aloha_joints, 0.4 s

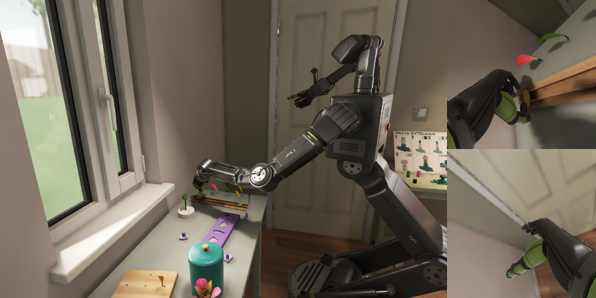R joints -8 139 27 144 -116 77 27, 435 -288 464, 93 14 -35, 5 -97 -25, 96, tips 15 -12 123, 21 106 124, 4 106 125, -13 107 122, -28 104 102. L joints 40 28 -23 56 59 -53 -67, 638 311 29, 29 20 -94, -60 80 -2, 22, tips 17 -21 106, 17 -72 107, 6 -43 74, -10 -40 66, -22 -39 59. Torso joints 359. Base. Camera -188 1086 577, 62 -73 -27, -77 -64 -2
[0.695, 0.485, -0.401, 0.970, 1.026, -0.917, -1.170, 0.23, 0.017, -0.021, 0.106, 0.017, -0.072, 0.107, 0.006, -0.043, 0.074, -0.010, -0.040, 0.066, -0.022, -0.039, 0.059, -0.138, 2.419, 0.465, 2.511, -2.025, 1.344, 0.466, 1.00, 0.015, -0.012, 0.123, 0.021, 0.106, 0.124, 0.004, 0.106, 0.125, -0.013, 0.107, 0.122, -0.028, 0.104, 0.102, 0.359, 0.000, 0.000, 0.000]

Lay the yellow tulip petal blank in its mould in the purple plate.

[0.689, 0.482, -0.390, 0.980, 1.000, -0.908, -1.094, 0.22, 0.017, -0.021, 0.106, 0.017, -0.072, 0.107, 0.006, -0.043, 0.074, -0.010, -0.040, 0.066, -0.022, -0.039, 0.060, -0.138, 2.419, 0.465, 2.511, -2.025, 1.344, 0.466, 1.00, 0.015, -0.012, 0.123, 0.021, 0.106, 0.124, 0.004, 0.106, 0.125, -0.013, 0.107, 0.122, -0.028, 0.104, 0.102, 0.359, 0.000, 0.000, 0.000]
